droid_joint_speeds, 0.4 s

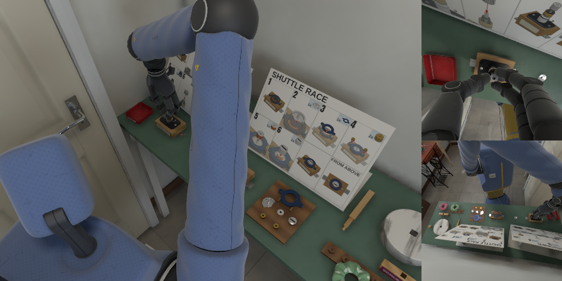R joints 141 -8 -127 99 -38 43 -61, 656 225 87, 1 0 -100, -16 -99 0, 4, tips 0 -14 176, 15 16 178, -15 9 177. Torso joints 456. Base. Camera -47 -351 930, 57 32 -76, 42 -90 -6

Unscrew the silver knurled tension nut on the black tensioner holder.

[0.21, -0.16, -0.29, 0.05, 0.54, 0.08, -1.81, 1.00, 0.000, 0.000, 0.000, 0.000, 0.000, 0.000, 0.000, 0.003, 0.002, 0.001, 0.000, 0.000, 0.000]
